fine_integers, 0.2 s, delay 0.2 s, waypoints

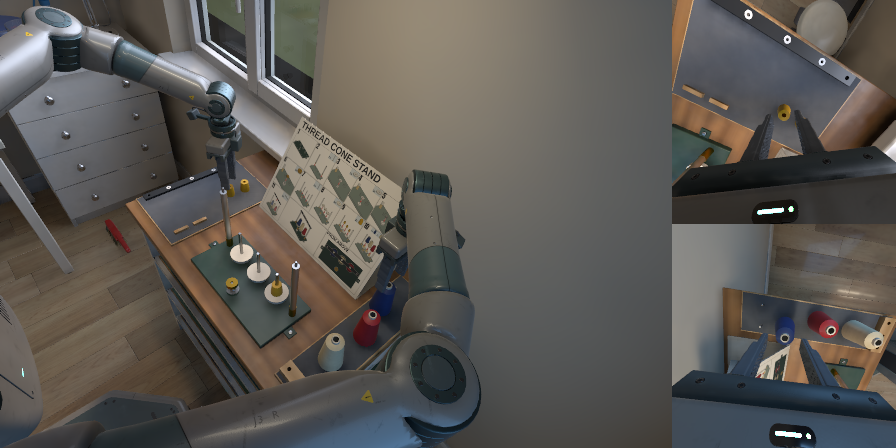R 737 -191 143, 0 0 -100, -100 -5 0, 60. L 642 373 65, 0 0 -100, 77 64 0, 40. Base. Camera 269 -418 798, 52 46 -72, 75 -64 13
73709,-19142,14273,-22711,21634,-23,5967,64199,37260,6490,13289,28446,2,3963,0,0,0

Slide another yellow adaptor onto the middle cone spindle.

73705,-19236,14207,-22584,21742,25,5967,64199,37260,3690,13335,28457,-3,3963,-2,-5,-3
